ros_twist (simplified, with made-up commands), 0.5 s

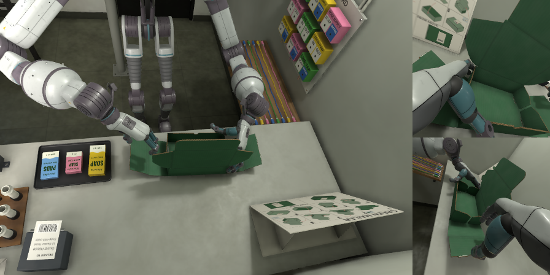R 659 -88 125, 6 8 -100, 51 86 10, 77, tips 22 10 154, 30 107 155, 6 108 154. L 680 221 55, 6 -83 -55, -98 -16 14, 119, tips 24 46 129, 31 -161 129, 6 -159 132. Base. Camera 1132 -73 1005, -46 23 -86, 19 97 16

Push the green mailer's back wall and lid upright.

right_twist: {linear: {x: 0.006, y: -0.030, z: 0.002}, angular: {x: 0.02, y: 0.00, z: 0.04}}
right_gripper: {position: 0.078}
right_thumb: {thumb_x: 0.000, thumb_y: -0.007, thumb_z: 0.000}
right_index: {index_x: 0.000, index_y: 0.002, index_z: 0.000}
right_middle: {middle_x: 0.000, middle_y: -0.003, middle_z: 0.001}
left_twist: {linear: {x: 0.000, y: 0.000, z: 0.000}, angular: {x: 0.00, y: 0.00, z: 0.00}}
left_gripper: {position: 0.119}
left_thumb: {thumb_x: 0.000, thumb_y: 0.000, thumb_z: 0.000}
left_index: {index_x: 0.002, index_y: 0.000, index_z: 0.000}
left_middle: {middle_x: -0.003, middle_y: 0.002, middle_z: 0.000}
cmd_vel: {linear: {x: 0.000, y: 0.000}, angular: {z: 0.000}}
